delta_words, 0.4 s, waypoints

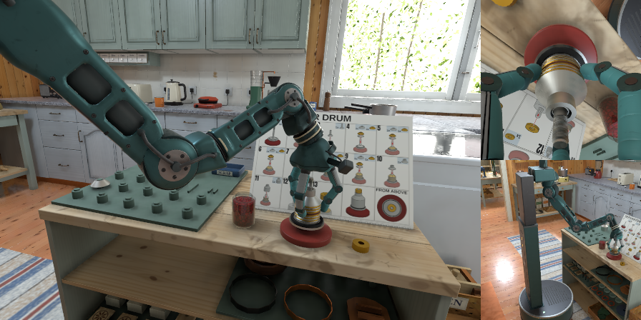R 163 265 556, 0 100 0, -100 0 6, 52, tips 0 -34 152, 30 17 153, -30 17 153. Base. Camera 340, 1 28 96, 100 -3 0

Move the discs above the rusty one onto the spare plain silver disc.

R left 9 up 89 away 4 ccw 1 close 15t500504499i495497499m505497499
